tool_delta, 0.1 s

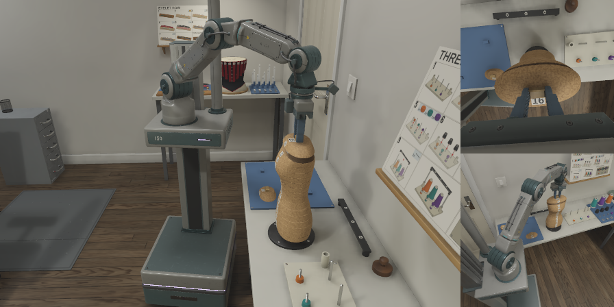R 199 383 940, 0 100 0, 1 0 -100, 27. Base. Camera 740, -1 42 91, 100 2 0

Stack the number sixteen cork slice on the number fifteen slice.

R500500503500500500490 B500500500
